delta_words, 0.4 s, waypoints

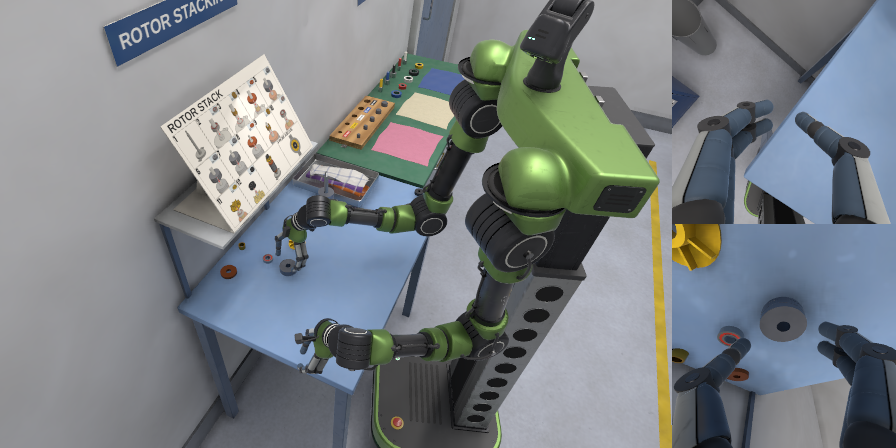R -132 1104 958, -23 94 -25, 70 -2 -72, 75, tips 0 -46 145, 12 46 146, -12 45 146. L -55 1046 576, -47 88 4, -13 -12 98, 24, tips 0 21 146, 12 -20 147, -12 -20 146. Base. Camera 1153, 2 70 71, 100 -2 0

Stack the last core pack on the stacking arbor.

R right 1 down 21 away 1 tipaway 0 close 6t500503500i500497500m500497500 L right 0t500500500i500500500m500501500 B500500500
